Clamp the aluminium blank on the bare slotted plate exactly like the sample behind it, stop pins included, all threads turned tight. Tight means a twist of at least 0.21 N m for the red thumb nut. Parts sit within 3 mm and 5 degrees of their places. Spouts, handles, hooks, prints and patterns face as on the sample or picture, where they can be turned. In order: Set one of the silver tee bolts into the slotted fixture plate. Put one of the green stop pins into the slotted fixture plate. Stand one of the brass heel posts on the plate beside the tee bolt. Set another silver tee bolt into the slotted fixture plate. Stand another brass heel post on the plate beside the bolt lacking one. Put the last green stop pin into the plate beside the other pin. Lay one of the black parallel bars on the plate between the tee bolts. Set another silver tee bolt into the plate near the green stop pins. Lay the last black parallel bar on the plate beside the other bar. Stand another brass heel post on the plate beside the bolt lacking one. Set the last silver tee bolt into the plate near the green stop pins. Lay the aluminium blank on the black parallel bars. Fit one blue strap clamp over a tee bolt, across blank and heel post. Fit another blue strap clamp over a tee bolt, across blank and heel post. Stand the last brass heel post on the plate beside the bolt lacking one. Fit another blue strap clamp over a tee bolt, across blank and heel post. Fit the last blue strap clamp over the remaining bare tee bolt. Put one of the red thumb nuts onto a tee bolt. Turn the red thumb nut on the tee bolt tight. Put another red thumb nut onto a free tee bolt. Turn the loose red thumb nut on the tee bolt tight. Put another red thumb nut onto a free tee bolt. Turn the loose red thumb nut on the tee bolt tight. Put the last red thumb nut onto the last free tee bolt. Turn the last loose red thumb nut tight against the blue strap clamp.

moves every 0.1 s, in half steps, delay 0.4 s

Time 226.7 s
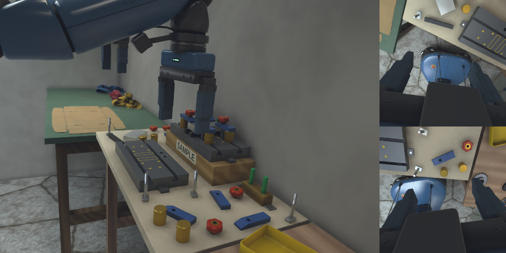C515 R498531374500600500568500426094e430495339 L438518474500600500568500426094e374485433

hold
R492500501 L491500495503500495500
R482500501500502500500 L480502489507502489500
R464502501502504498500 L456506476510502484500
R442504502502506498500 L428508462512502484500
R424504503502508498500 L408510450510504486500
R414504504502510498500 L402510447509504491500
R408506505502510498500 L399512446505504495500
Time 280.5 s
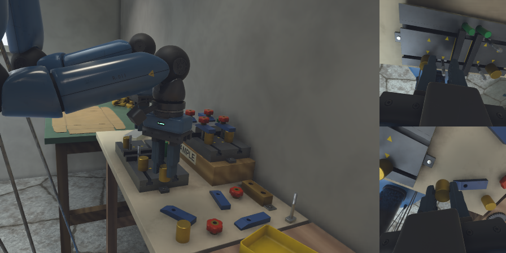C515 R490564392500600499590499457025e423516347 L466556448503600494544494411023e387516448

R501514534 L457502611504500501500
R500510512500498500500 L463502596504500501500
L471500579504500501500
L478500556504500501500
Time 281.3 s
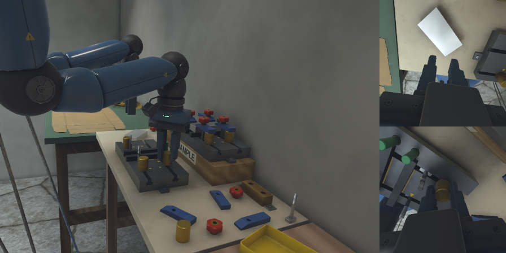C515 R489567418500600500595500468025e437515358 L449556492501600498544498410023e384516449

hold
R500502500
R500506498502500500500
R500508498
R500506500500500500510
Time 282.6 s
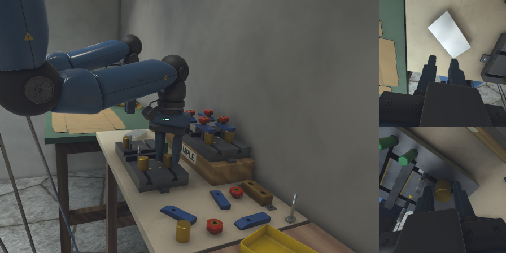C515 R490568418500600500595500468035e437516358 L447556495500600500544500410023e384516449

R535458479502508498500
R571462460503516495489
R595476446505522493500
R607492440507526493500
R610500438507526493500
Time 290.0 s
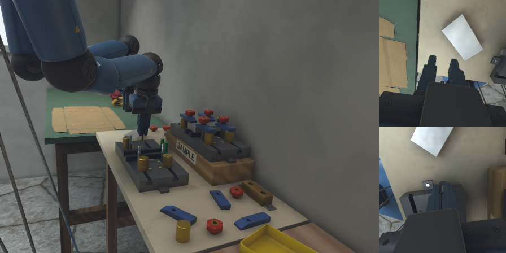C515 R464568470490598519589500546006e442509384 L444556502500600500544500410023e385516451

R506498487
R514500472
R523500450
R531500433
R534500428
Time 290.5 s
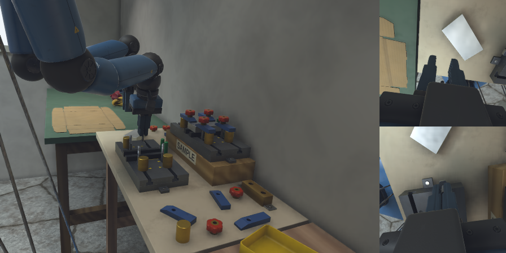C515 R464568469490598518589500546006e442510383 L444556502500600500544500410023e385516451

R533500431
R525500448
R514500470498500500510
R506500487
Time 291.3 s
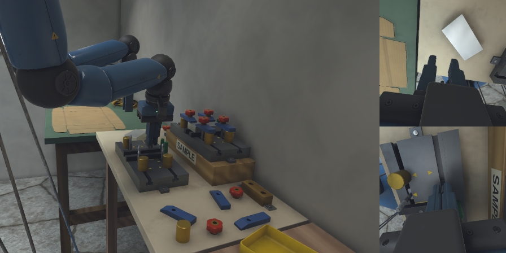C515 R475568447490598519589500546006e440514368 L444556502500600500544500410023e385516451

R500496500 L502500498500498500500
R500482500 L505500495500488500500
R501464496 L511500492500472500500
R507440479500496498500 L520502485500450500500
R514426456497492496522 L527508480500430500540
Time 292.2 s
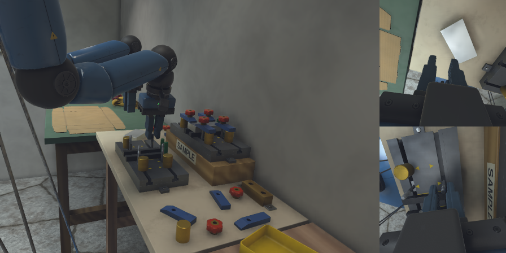C515 R475562446490598518588500547016e440514367 L446557501500600500558500419023e386516451

R538500382491478493500 L505548495500482500500
R538500382489478493500 L500530498
R540502381491476493500 L500516500500500498500
R538504382491476493500
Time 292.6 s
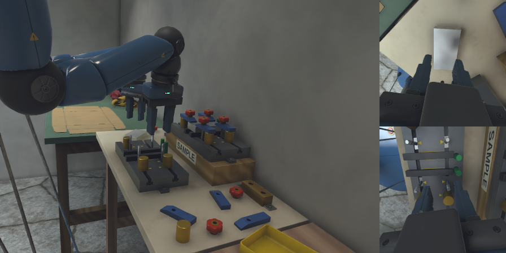C515 R483552425493599513581497559038e436516358 L453564495499600500594500466045e387516451

R536508386491478495500
R533518394491480495500
R527540419491486495500
R517562449493490497500
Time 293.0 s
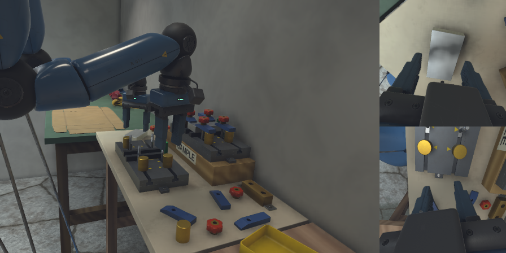C515 R490552402496600508571497570038e430516351 L454572495499600500596501474068e387516451

R509570475
R503564492
R500548498
R498532500
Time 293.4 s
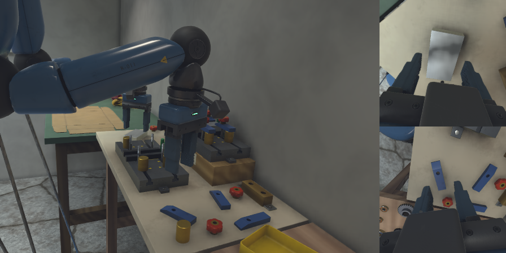C515 R499557377499600502559499581038e426516350 L454572495500600500596500473068e387516451

R498516500
R500504500
hold
hold
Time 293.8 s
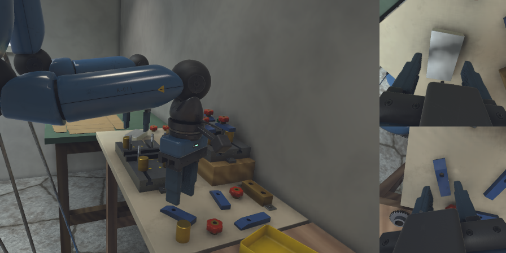C515 R500570374500600500557500582038e424516349 L454572495500600500596500473068e387516451

L500516500
L500534500
L500534500
L500526500500500500460
L500514498500500500460
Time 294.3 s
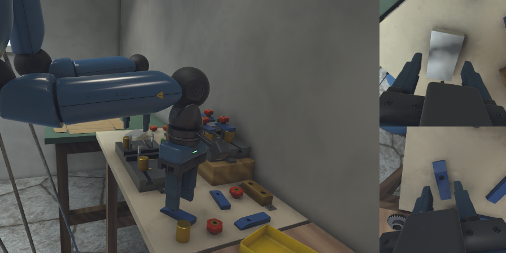C515 R500572374500600500557500582038e424516349 L454572495500600500596500473068e387516451

L500504498500500500460
L498500500500500500460
L498500500500500500490
L500500500500500500490
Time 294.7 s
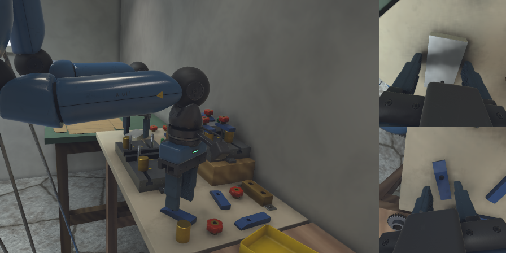C515 R500572374500600500557500582038e424516349 L454579495500600500596500473068e387516451

L500496500500500500490
L500482500
L500462500
L502436500
L501414496500502500500
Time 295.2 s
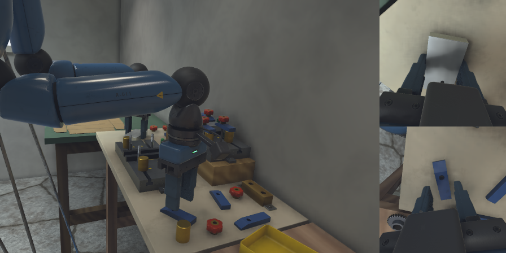C515 R500572374500600500557500582038e424516349 L454579495500600500596500473052e387516451

L505408481500508500500
L511414462500514500500
L521438432500526500500
L529462405500536500500
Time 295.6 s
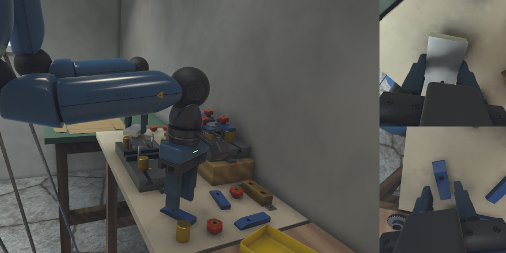C515 R500572374500600500557500582038e424516349 L454572495500600500596500473052e387516451

L531482391500542500500
L532494384500544500500
L532498382498544500500
L532498384498544500500
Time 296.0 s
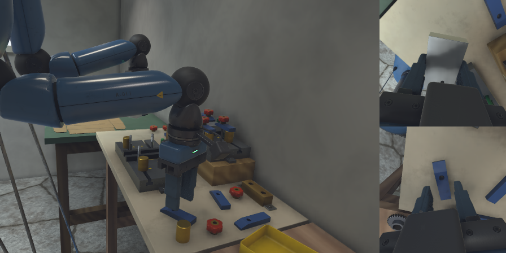C515 R500572374500600500557500582038e424516349 L456555486500600500593500462052e387516451

L532498386498544500500
L532500386498544500500
L528512401498538498500
L521526422500530498500
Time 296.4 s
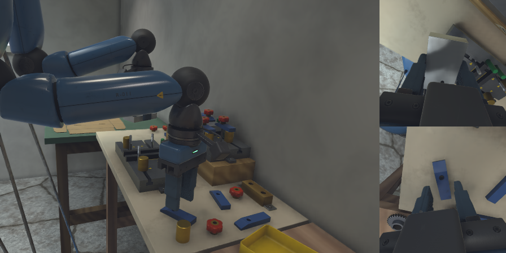C515 R500572374500600500557500582038e424516349 L463553464500600501578501438052e388516449

L514542456500518500500
L506552487
L500546500
L498530500
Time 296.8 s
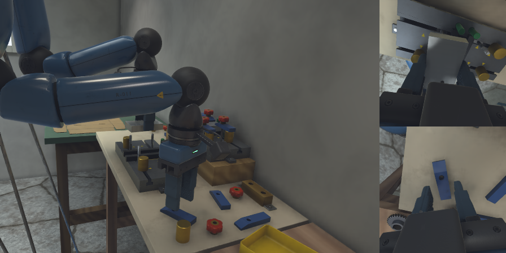C515 R500572374500600500557500582038e424516349 L470553440499600500554501416052e394515446

L500512500
L500502500
hold
hold
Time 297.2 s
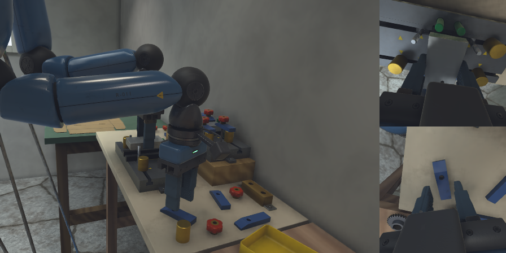C515 R500572374500600500557500582038e424516349 L472564432499600500544501410052e394515445

R500516500 L500502500
R500534500 L502506500
R500534498 L504504501
R500526498500500500462 L504504501500500500510
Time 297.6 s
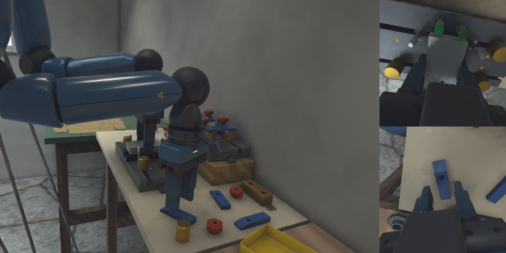C515 R500572374500600500557500582038e424516349 L472566432500600500544500410052e394515445

R500514500
R500504500
hold
hold
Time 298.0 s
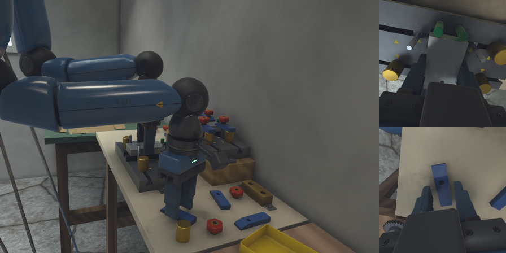C515 R500578374500600500557500582038e424516349 L473568432500600500544500410052e394515445

hold
R500496500 L500498500
R500484500 L500482500
R500466502 L501460506500504498477
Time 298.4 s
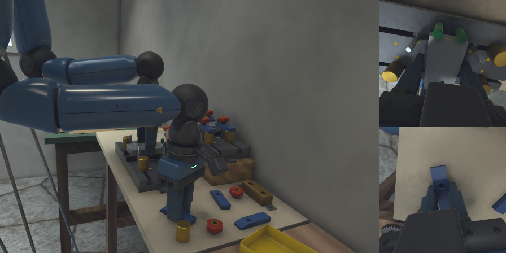C515 R500580374500600500557500582022e424516349 L473568432500600500545500410062e394515445

R500442502 L504438530500520500500
R498420502 L508430559500538500500
R496412517500504500500 L517450591500556500500
R491420538500510500500 L522480614500572502500
R485444567500520500500 L524496624500578502500
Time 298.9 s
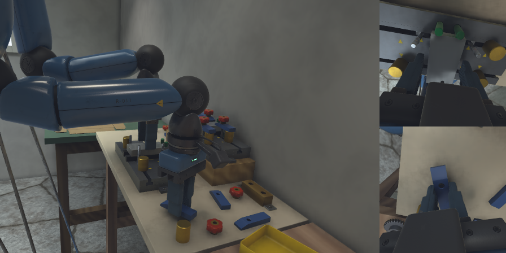C515 R500575374500600500557500582022e424516349 L473562434500600500541500409062e395515445

R479470592500528500500 L524500626500580500500
R473488607500530502500 L524502626500580500500
R471496611500532502500 L524502626502580500500
R471500611502532500500 L524502624502580500500
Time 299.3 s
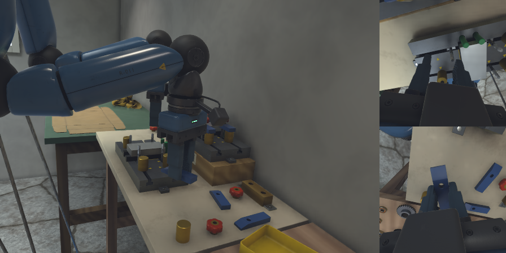C515 R498557379501600500562500579022e425516350 L477553455500600500496500400039e399514448

R473502607502532500500 L523508618502576500500
R477504592502528500500 L518530596502562500500
R480508576502522500500 L514554571502546500500
R489512548500514502500 L508566539502526500500
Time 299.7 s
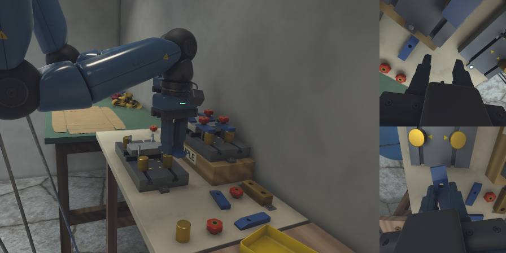C515 R492555403500600499578501562022e432516353 L482553482500600499440499420039e407512456

R495514525500508502500 L502566516502510498500
R497508508 L500554502500504498500
L500536498
L500516498
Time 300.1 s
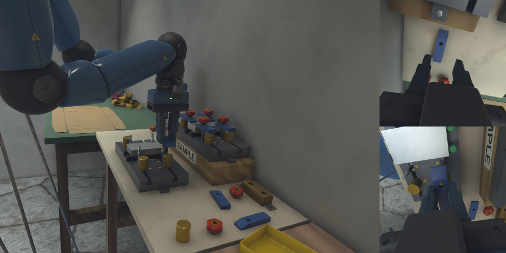C515 R487556421500600500588500547022e438515360 L485562502500600500413499452039e414508464

hold
L500500500
hold
R500500500
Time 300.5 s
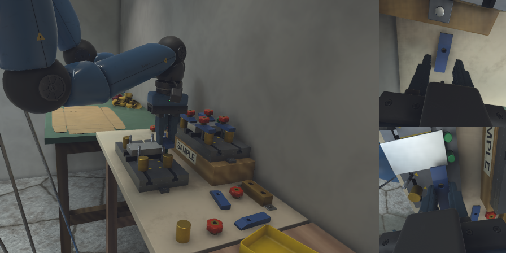C515 R487558423500600500589500545022e439515362 L486572502500600499411500454039e415508465

R500502500
R500504500
R500506500
R500508500
R500506500
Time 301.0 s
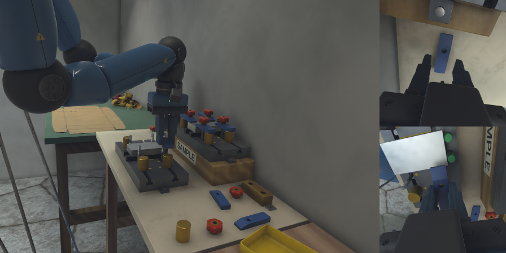C515 R487558423500600500589500545022e439515362 L486572502500600500411500454039e415508465

R500504500
R498502500
hold
hold
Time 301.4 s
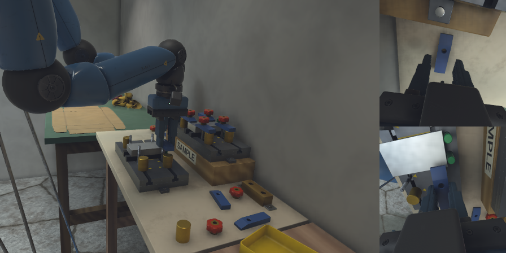C515 R487560423500600500589500545022e439515362 L486572502500600500411500454039e415508465

hold
R500506500 L500518500
R500514500 L500534500502498500500
R500514498 L500534500
R500510498500500500510 L500526500500500500461
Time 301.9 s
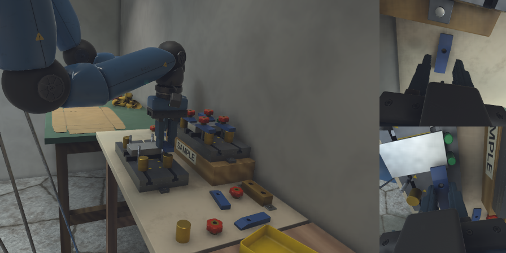C515 R487561423500600500589500545022e438515361 L486572502500600500411500454039e415508465

R500506500502500498509 L498514500
hold
R498500500500500500500
hold
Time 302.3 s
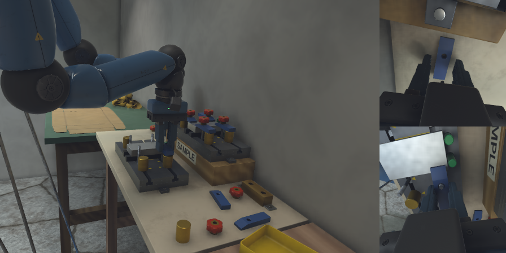C515 R487563423500600500589500545022e438515361 L486577502500600500412500453039e415508465

R500500500
R502498498 L500496500
R501486492500502500500 L500482500
R503472481500506500511 L502462500
